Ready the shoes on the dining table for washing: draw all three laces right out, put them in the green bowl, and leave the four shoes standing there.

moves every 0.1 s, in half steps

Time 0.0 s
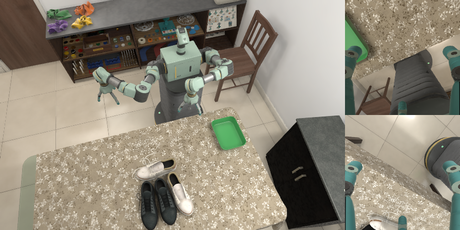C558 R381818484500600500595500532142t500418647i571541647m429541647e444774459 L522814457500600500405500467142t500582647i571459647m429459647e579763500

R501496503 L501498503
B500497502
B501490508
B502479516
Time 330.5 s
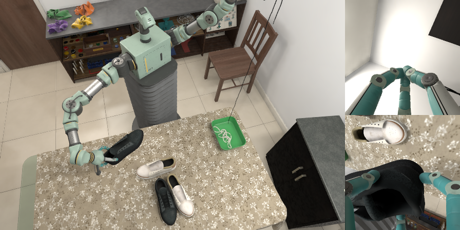C558 R395821370542586530411532532081t500448647i536520646m452523647e355751419 L590611444527484405432566470000t500508650i502499647m492501648e549683521

hold
hold
hold
hold
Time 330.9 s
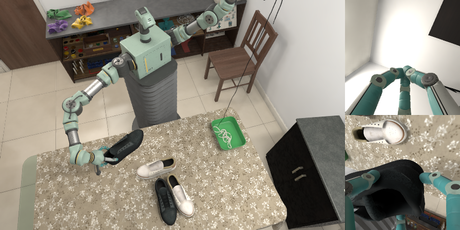C558 R395821370542586530411532532081t500448647i536520646m452523647e355751419 L590611444527484405432566470000t500508650i502499647m492501648e549683521

hold
hold
hold
hold
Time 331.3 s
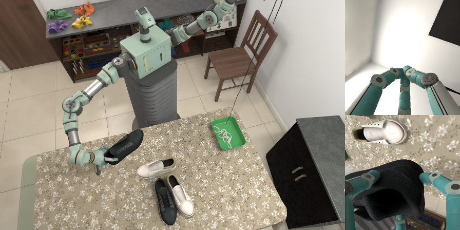C558 R395821370542586530411532532081t500448647i536520646m452523647e355751419 L590611444527484405432566470000t500508650i502499647m492501648e549683521

hold
hold
hold
hold
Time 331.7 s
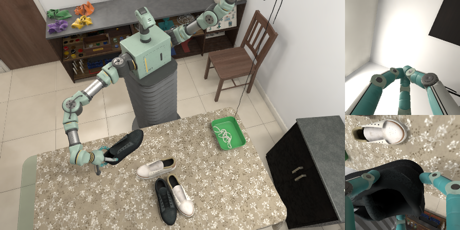C558 R395821370542586530411532532081t500448647i536520646m452523647e355751419 L590611444527484405432566470000t500508650i502499647m492501648e549683521

hold
hold
hold
hold
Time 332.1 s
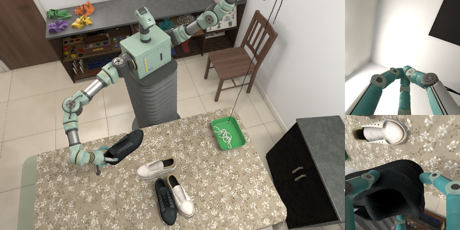C558 R395821370542586530411532532081t500448647i536520646m452523647e355751419 L590611444527484405432566470000t500508650i502499647m492501648e549683521

hold
hold
hold
hold
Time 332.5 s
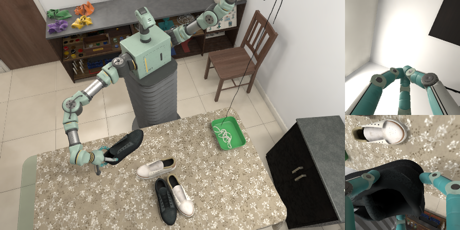C558 R395821370542586530411532532081t500448647i536520646m452523647e355751419 L590611444527484405432566470000t500508650i502499647m492501648e549683521

hold
hold
hold
hold
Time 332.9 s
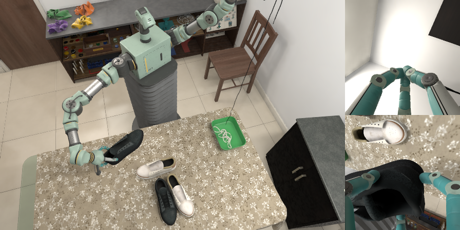C558 R395821370542586530411532532081t500448647i536520646m452523647e355751419 L590611444527484405432566470000t500508650i502499647m492501648e549683521

hold
hold
Rt499526495i490499499m528473490
hold
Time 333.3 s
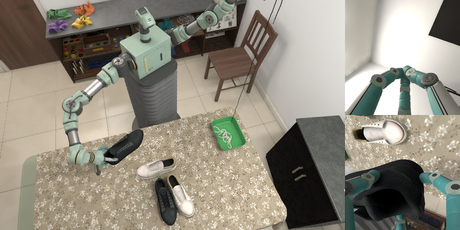C558 R395821370542586530411532532081t500448647i536520646m452523647e355751419 L590611444527484405432566470000t500508650i502499647m492501648e549683521

hold
R501498504 L500502506
R501506504e506508496 L498510506e497512497
R501520504e506522496 L500524506e497524497
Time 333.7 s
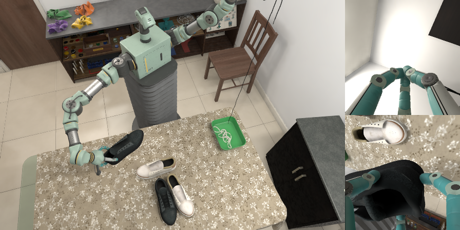C558 R395822370542586530411532532081t500449646i535521646m452524647e355751419 L590612444527484405432566470000t500508650i502499647m492501648e549683521

R501536504e506540496 L500540506e499542497
R501552504e506552496 L500558506e509564490
R501560504e508558494 L498566508e514576488
R501562504e508560494 L498568508e513578487
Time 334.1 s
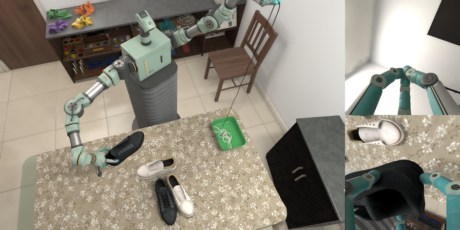C558 R395829370542586530411532532081t500449646i535521646m452524647e355757419 L590619444527484405432566470000t500508650i502499647m492501648e551691520

R501558503e506562496 L500564506e507572492
R501554504e506560496 L499558508e501560496
R501548504e506558496 L499552508e496554501
R499550504e506556496 L498554508e496556499
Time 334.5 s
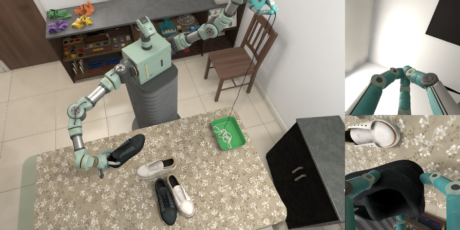C558 R395838370542586530411532532081t500449646i535521646m452524647e355766419 L590629444527484405432566470000t500508650i502499647m492501648e552702519

R499548504e506556496 L498552506e494552500
R501550504e506556496 L500556506e496556499
R501550503e506558496 L501556504e496556499
R501552503e506558496 L500556506e496556499
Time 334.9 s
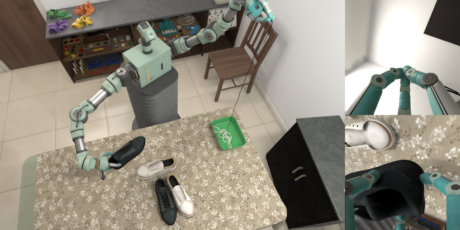C558 R395847370542586530411532532081t500449646i535521646m452524647e355774419 L590637444527484405432566470000t500508650i502499647m492501648e552710519

R501552504e506560496 L500556506e496556499
R501552504t499525495i491497499e506558496 L500556506e497558497
R501550504e505558497 L498554506e496556499
R501548504e503556497 L498552506e494552500
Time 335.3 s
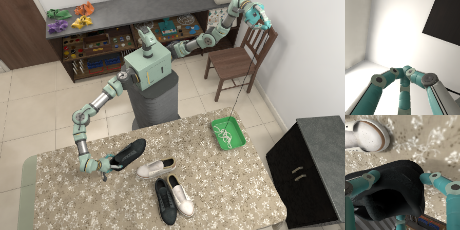C558 R395855370542586530411532532081t500449646i536521646m452524647e355783419 L590645444527484405432566470000t500508650i502499647m492501648e551718519

R501540504e503554499 L498544506e482536509
R501528503e503542499 L500532506e477522512
hold
hold
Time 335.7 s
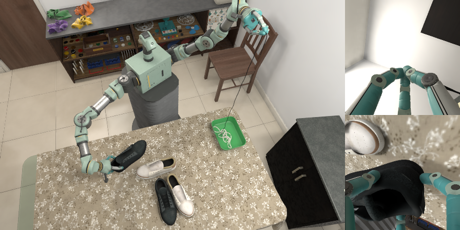C558 R395861370542586530411532532081t500449646i536521646m452524647e355790419 L590651444527484405432566470000t500508650i502499647m492501648e549723521

hold
R501496504
hold
hold
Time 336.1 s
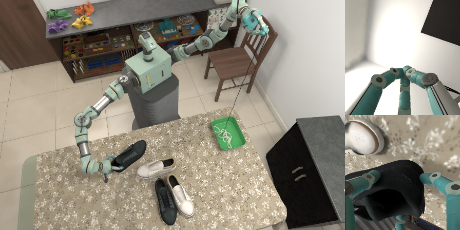C558 R395861370542586530411532532081t500449646i536521646m452524647e355791419 L590651445527484405432566470000t500508650i502499647m492501648e549723521

hold
hold
hold
hold
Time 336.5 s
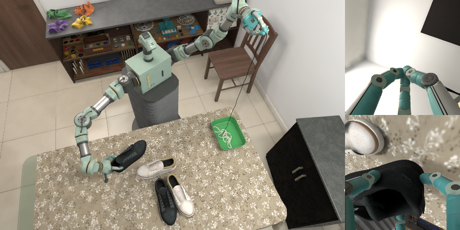C558 R395861370542586530411532532081t500449646i536521646m452524647e355791419 L590651444527484405432566470000t500508650i502499647m492501648e549723521

L500500506
R501496504501502498500
R509484497500514500500 L501518504504500501500
R525468489501530503500 L503544503508502502500
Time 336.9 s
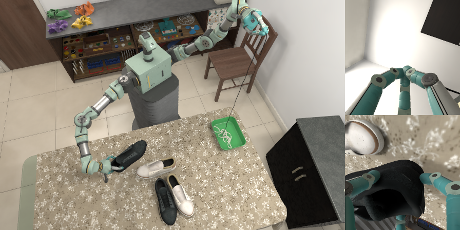C558 R395861370542586530411532533081t500449646i536521646m452524647e354791419 L590652444527484405432566470000t500508650i502499647m492501648e549723521

R538452479500548506500 L506580500515506505500
R548442474501558509500 L511612497521510507500
R554436469501564509500 L514634496527512507500
R557434468501566509500 L513646494529512507500
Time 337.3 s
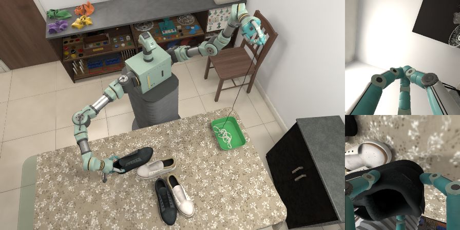C558 R400856367544588520419528552081t500449646i536521646m452524647e352789421 L591663443524492403429567477000t500508650i502499647m492501648e558735516

R555432467501568509500 L513650494531512508500
R554432469499568508500 L511650493531512508500
R557434468499570508500 L511650493531512508500
R559436468499568508500 L513650494531512508500
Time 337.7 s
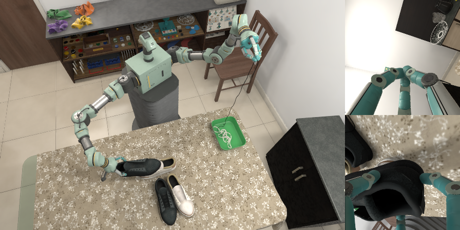C558 R409846360542591503444524579081t500449646i536521646m452524647e352788422 L592689441518510402425566493000t500508650i502499647m492501648e566750513

R561442467499568508500t499525495i491496499m530473490 L513652494533512509500
R562450465499568510500 L513652494533512509500
R562460465501568509500 L511652493531514508500
R557470466504568508500 L508652494530514505500
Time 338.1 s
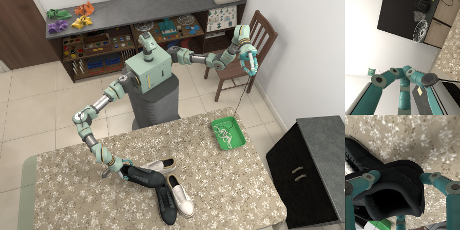C558 R417839355536593491469521593081t500449646i536521646m452524647e356786418 L594710440512524404423563506000t500508650i502499647m492501648e572763513

R557480468507568504500 L507652498528516503500
R554486469509568505500e562480459 L504654501528516498500e524598510
R554494469509570505500e569480457 L503654503526516498500e520598509
R555500467509568505500 L501656504524516497500e518598510
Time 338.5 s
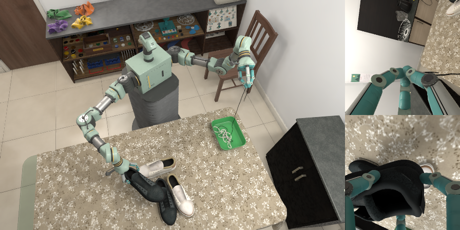C558 R426837349526595483507516598081t500449646i536521646m452524647e364783413 L595736439504539408423560523000t500508650i501499647m492502648e576777515

R557504466507568504500 L501654504524516497500
R557506466507568504500 L501654504524516497500
R557508466507568504500 L501654503527516496500e505586512
R554512469507568504500 L501656503527516496500e499588510
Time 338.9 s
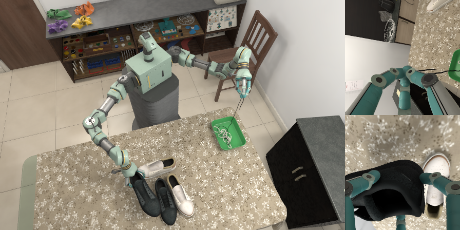C558 R433838344518596480536512592081t500449646i536521646m452524647e375781407 L595757439498549413426558534000t500508650i501499647m492502648e579792518

R550518470507568504500 L499654502527516496500e494584506
R544524474507566504500t499524495 L499654502527518496500e493580510
R539546477505552504500 L499654502525518493500e489578507
R531574483t499525495 L501654503526518492500e486574504
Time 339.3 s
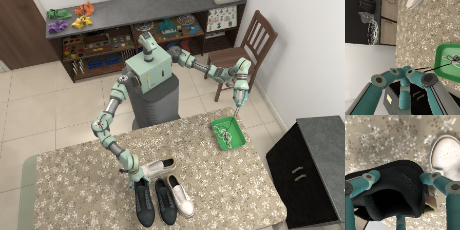C558 R441843338507598481568509573081t500449646i536521646m452524647e388781402 L595784439492562422432554550000t500508650i501498647m492502648e578804520

R523600488499516502500 L501656504526518490500e483572501
R512616495 L499654502528518490500e479568500
R506616500 L499654502528518490500e477564495
R501608503 L499656502528518490500e473562491
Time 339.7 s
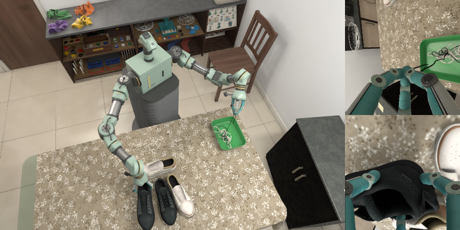C558 R444859337504598482573509568081t500449646i536521646m452524647e394789400 L595808439488573432440549563000t500508650i501498647m492502648e576815521

R501588504 L499656502528518490500e471560486
R499566504 L499656502526518490500e468558483
R501548504 L499650502526518490500e466554483
R501538504 L499644502524516491500e466550483
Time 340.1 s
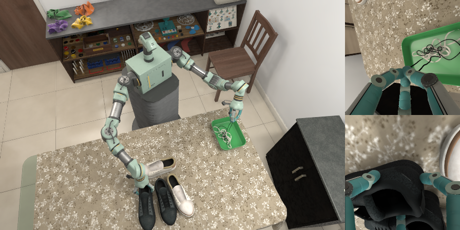C558 R444871337504598482573510568081t500449646i536521646m452524647e396796400 L595829439487581443447543573000t500508650i501498647m492502648e572824520

R501526504 L499636502521512492500e466546483
L499632502519510494500e465544485
Rt499523496m529473491 L499620502514508494500
R499504504t499522496 L499606502514508494500
